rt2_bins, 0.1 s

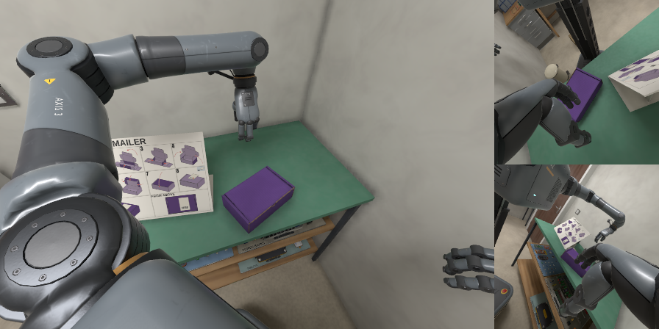R 378 -263 247, -2 34 -94, 0 94 34, 85, tips 17 -4 124, 28 98 125, 6 97 125, -17 97 121. L 542 332 279, 27 32 -91, 58 70 42, 59, tips 17 -7 124, 27 -81 125, 6 -84 125, -13 -40 67. Base. Head 32 45. Camera 119 43 618, 60 37 -71, 53 -85 0

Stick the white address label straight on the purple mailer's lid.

0 128 128 128 128 128 128 29 128 128 128 128 128 128 128 128 128 128 128 128 134 146 122 128 128 128 129 128 128 128 128 130 128 128 127 128 128 128 128 128 128 128 128 128
